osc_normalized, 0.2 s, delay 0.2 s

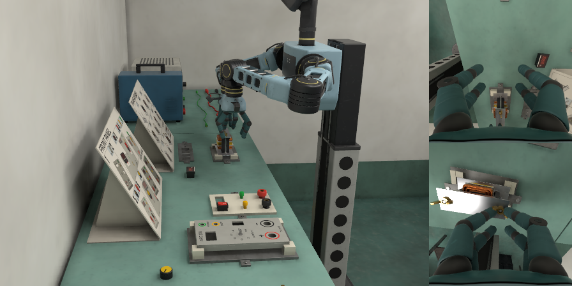R 346 -44 111, 0 0 -100, 18 -98 0, 10, tips 19 -13 132, 19 13 131, -19 15 131, -19 -15 131. L 363 235 161, 0 0 -100, 100 -1 0, 55, tips 19 36 131, 19 -35 131, -19 -35 131, -19 36 131. Base. Camera 581 1778 635, -9 -95 -31, -100 10 1

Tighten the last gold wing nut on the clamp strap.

[0.000, 0.000, 0.000, 0.000, 0.000, 0.000, 0.37, 0.000, -0.063, -0.003, 0.000, 0.069, -0.003, 0.000, 0.049, 0.000, 0.000, -0.047, 0.000, 0.000, 0.000, 0.000, 0.000, 0.000, 0.000, 0.00, 0.000, 0.000, 0.000, 0.000, 0.000, 0.000, 0.000, 0.000, 0.000, 0.000, 0.000, 0.000, 0.000, 0.000, 0.000]
